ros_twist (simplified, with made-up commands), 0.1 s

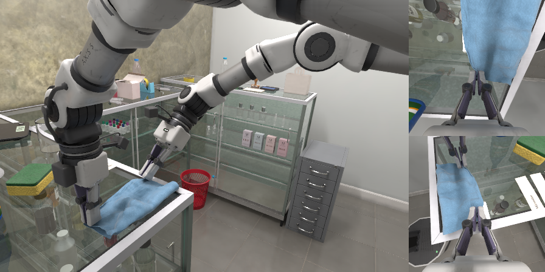R 706 105 1033, 7 69 -72, 99 -11 0, 2. L 681 268 1017, 0 -2 -100, -99 -14 0, 3. Camera 275 469 1346, 55 -75 -36, -79 -61 5

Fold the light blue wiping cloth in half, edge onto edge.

right_twist: {linear: {x: 0.003, y: -0.002, z: 0.029}, angular: {x: 0.11, y: -0.03, z: 0.09}}
right_gripper: {position: 0.005}
left_twist: {linear: {x: 0.000, y: 0.001, z: 0.059}, angular: {x: -0.07, y: -0.07, z: -0.08}}
left_gripper: {position: 0.006}
